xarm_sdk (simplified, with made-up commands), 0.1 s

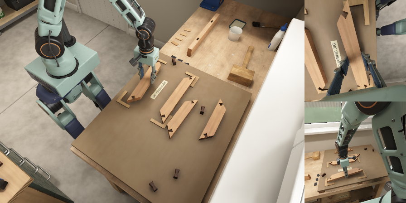R 365 210 84, 0 -1 -100, -99 -13 0, 45. Base. Camera 754 -329 864, -31 46 -83, 83 55 0
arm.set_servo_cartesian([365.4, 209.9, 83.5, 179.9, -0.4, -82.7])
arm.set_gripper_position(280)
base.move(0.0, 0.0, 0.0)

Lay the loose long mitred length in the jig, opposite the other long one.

arm.set_servo_cartesian([363.8, 208.8, 76.5, 180.1, 0.3, -82.8])
arm.set_gripper_position(201)
base.move(0.0, -0.2, 0.0)
